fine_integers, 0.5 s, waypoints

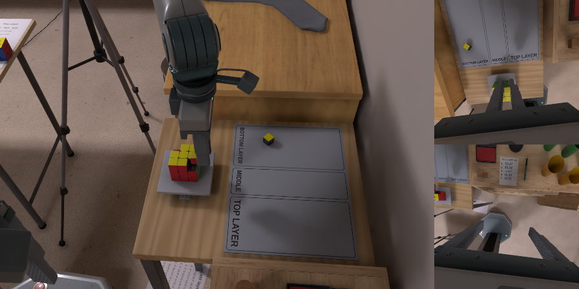R 422 -132 1196, 0 0 -100, 0 -100 0, 128. L 510 280 979, 0 0 -100, 11 -99 0, 17. Base. Camera 648 -197 1603, -14 62 -77, 98 17 -5
42183,-13155,119640,31401,-7,-31,12800,50975,28048,97893,31364,1669,-62,1708,0,0,0

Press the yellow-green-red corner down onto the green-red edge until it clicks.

42192,-13130,119635,31406,-8,-16,12800,50755,27945,95768,31376,1242,-64,930,8,-3,-1
